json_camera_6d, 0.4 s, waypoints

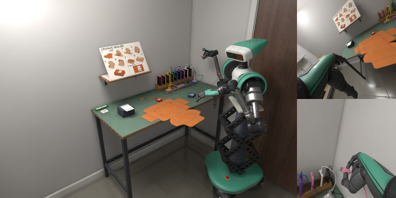R 584 -448 2268, -33 44 84, 25 -81 53, 4, tips 18 34 106, 18 60 108, 6 45 63, -10 43 56, -22 42 51. L 387 29 1417, -19 82 54, 83 43 -36, 96, tips 15 12 123, 21 -106 124, 4 -106 125, -13 -107 122, -28 -104 102. Base. Camera 1763, -4 -91 -42
{"right": {"position": [0.584, -0.448, 2.268], "rotation": [-0.911, -0.382, -0.157, 0.250, -0.813, 0.527], "gripper": 0.004, "thumb": [0.018, 0.034, 0.106], "index": [0.018, 0.060, 0.108], "middle": [0.006, 0.045, 0.063], "ring": [-0.010, 0.043, 0.056], "little": [-0.022, 0.042, 0.051]}, "left": {"position": [0.387, 0.029, 1.417], "rotation": [0.528, -0.377, 0.761, 0.828, 0.429, -0.362], "gripper": 0.096, "thumb": [0.015, 0.012, 0.123], "index": [0.021, -0.106, 0.124], "middle": [0.004, -0.106, 0.125], "ring": [-0.013, -0.107, 0.122], "little": [-0.028, -0.104, 0.102]}, "base": [0.000, 0.000, 0.000]}

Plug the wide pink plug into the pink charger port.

{"right": {"position": [0.518, -0.541, 2.185], "rotation": [-0.933, -0.060, -0.355, -0.012, -0.980, 0.197], "gripper": 0.000, "thumb": [0.018, 0.045, 0.100], "index": [0.020, 0.049, 0.101], "middle": [0.006, 0.045, 0.063], "ring": [-0.010, 0.043, 0.056], "little": [-0.021, 0.042, 0.051]}, "left": {"position": [0.387, 0.029, 1.417], "rotation": [0.528, -0.377, 0.760, 0.828, 0.429, -0.362], "gripper": 0.096, "thumb": [0.015, 0.012, 0.123], "index": [0.021, -0.106, 0.124], "middle": [0.004, -0.106, 0.125], "ring": [-0.013, -0.107, 0.122], "little": [-0.028, -0.104, 0.102]}, "base": [0.000, 0.000, 0.000]}
